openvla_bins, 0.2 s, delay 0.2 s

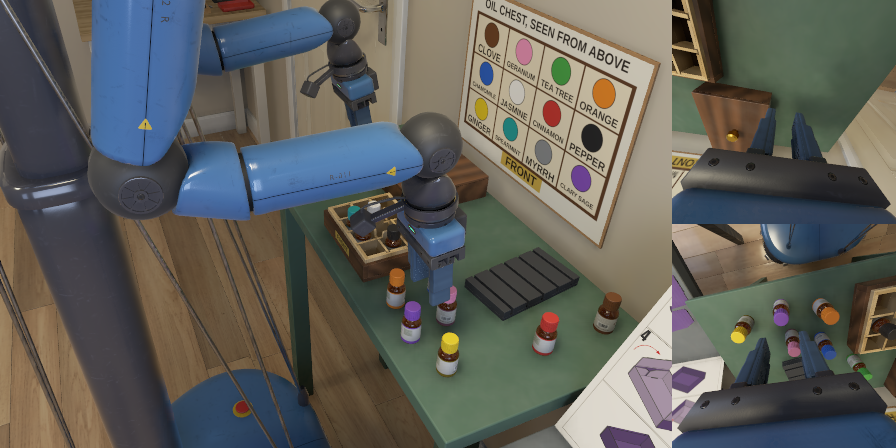R 130 82 828, 10 77 63, -38 -55 74, 42. L 51 -185 1174, 21 74 64, -39 -54 75, 25. Base. Camera 657, -1 -81 -59

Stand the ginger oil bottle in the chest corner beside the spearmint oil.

131 136 117 128 126 130 115 128 128 128 128 128 128 69 128 128 128
